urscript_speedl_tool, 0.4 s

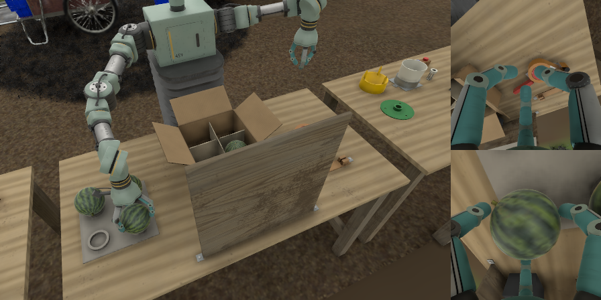R -335 843 482, 3 98 -18, 41 16 90, 101, tips 0 -60 146, 49 29 146, -51 29 147. L 306 613 1065, 0 100 0, 92 0 38, 28, tips 0 22 146, 19 -11 147, -19 -11 147. Base. Camera 921, -2 73 68, 100 2 0

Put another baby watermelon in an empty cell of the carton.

speedl(in_tool([0.000, 0.000, 0.001, 0.00, 0.00, 0.00]), a=5) # right
rq_move(149) # right
set_thumb([0.000, 0.057, -0.004]) # right
set_index([-0.063, -0.038, -0.011]) # right
set_middle([0.062, -0.034, -0.010]) # right
speedl(in_tool([0.000, 0.000, 0.000, 0.00, 0.00, 0.00]), a=5) # left
rq_move(205) # left
set_thumb([0.000, 0.000, 0.000]) # left
set_index([0.000, 0.000, 0.000]) # left
set_middle([0.000, 0.000, 0.000]) # left
set_base([0.000, 0.000, 0.000])
